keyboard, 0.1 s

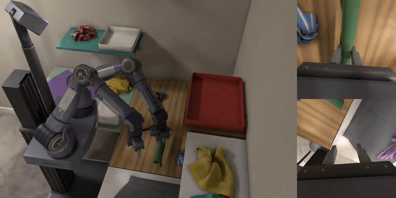R -83 1144 803, 0 100 0, 38 0 -92, 51. L 44 1313 980, 4 100 0, -97 4 23, 23. Base. Camera 2154, -1 70 72, 100 2 0

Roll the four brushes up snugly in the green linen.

R> d1 w1 q1 L> a1 r1 l1 x3
